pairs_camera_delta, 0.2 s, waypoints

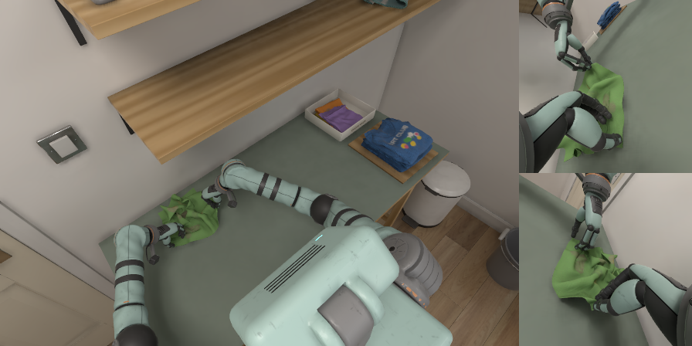R -158 114 1039, 7 62 78, -99 -8 15, 0, tips 12 30 105, 16 40 105, 4 41 105. L -283 230 1015, 9 59 80, -60 68 -43, 28, tips 13 -19 105, 18 -60 105, 4 -60 105. Base. Camera 1720, -7 -62 -78

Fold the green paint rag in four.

R: position x=+0 y=+0 z=+0 rotation rx=+0.1 ry=+0.0 rz=+0.1 thumb thumb_x=+3 thumb_y=+17 thumb_z=-6 index index_x=+0 index_y=-9 index_z=-4 middle middle_x=+0 middle_y=-4 middle_z=-2 | L: position x=-3 y=+4 z=+14 rotation rx=-0.2 ry=+1.5 rz=+2.2 grip=-1 thumb thumb_x=+0 thumb_y=+0 thumb_z=+0 index index_x=+0 index_y=-1 index_z=+1 middle middle_x=+0 middle_y=+0 middle_z=+0 | base forward=+0 left=+0 turn_left=+0.0
